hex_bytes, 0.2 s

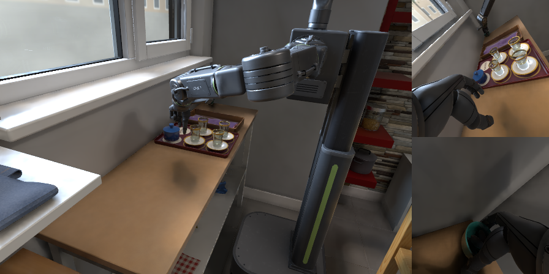R 48 496 1607, -4 100 7, -14 -7 99, 78, tips 12 -8 104, 20 87 105, 5 78 105, -8 34 55, -18 33 50. L -63 354 816, 0 100 1, 25 1 -97, 44, tips 12 -11 105, 20 -68 105, 6 -67 105, -9 -34 55, -18 -33 50. Base. Camera 514, 2 43 90, 100 -5 0

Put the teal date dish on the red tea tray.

8008008008008008001098008008008008008007FF7CE800800800800800800800800800800800800800743800800800800800800800800800800800800800800800800800800
